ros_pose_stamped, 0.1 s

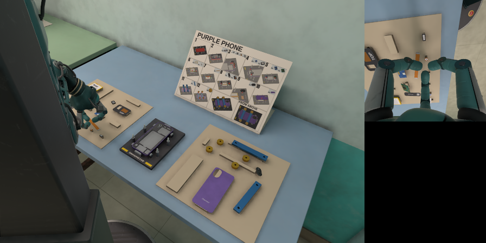R 339 8 44, 0 0 -100, -27 96 0, 14, tips 0 -16 136, 13 8 137, -13 8 137. Base. Camera -377 -244 719, 73 -10 -68, -8 -100 6
pose: {position: {x: 0.3391, y: 0.0078, z: 0.0443}, orientation: {x: -0.134, y: 0.991, z: -0.002, w: 0.000}}
gripper: {position: 0.0141}
thumb: {thumb_x: 0.0000, thumb_y: -0.0155, thumb_z: 0.1363}
index: {index_x: 0.0131, index_y: 0.0076, index_z: 0.1368}
middle: {middle_x: -0.0133, middle_y: 0.0077, middle_z: 0.1366}
base: {forward: 0.0000, left: 0.0000, turn_left: 0.000}

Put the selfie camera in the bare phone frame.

pose: {position: {x: 0.3387, y: 0.0125, z: 0.0353}, orientation: {x: -0.179, y: 0.984, z: 0.002, w: 0.001}}
gripper: {position: 0.0135}
thumb: {thumb_x: 0.0000, thumb_y: -0.0154, thumb_z: 0.1362}
index: {index_x: 0.0132, index_y: 0.0074, index_z: 0.1363}
middle: {middle_x: -0.0134, middle_y: 0.0075, middle_z: 0.1361}
base: {forward: -0.0002, left: 0.0000, turn_left: 0.000}
